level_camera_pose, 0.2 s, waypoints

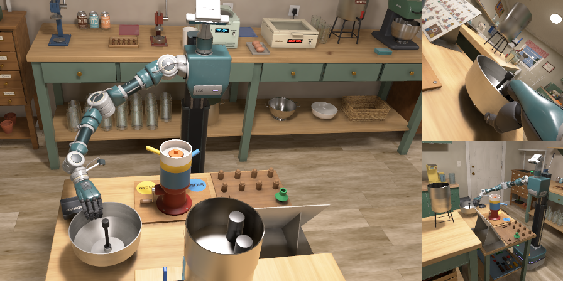R -344 1127 1121, 21 92 -32, 56 -39 -73, 2, tips 16 35 124, 20 53 125, 4 51 124, -12 51 122, -27 61 109. Base. Camera 1209, 4 56 83, 100 -8 0
R414782530521592468556461427002t500500500i500500500m500500500r500500500l500500500 B500500500

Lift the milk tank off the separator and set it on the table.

R414782530522592467556461427006t500498500i500503500m500503500r500503500l500504500
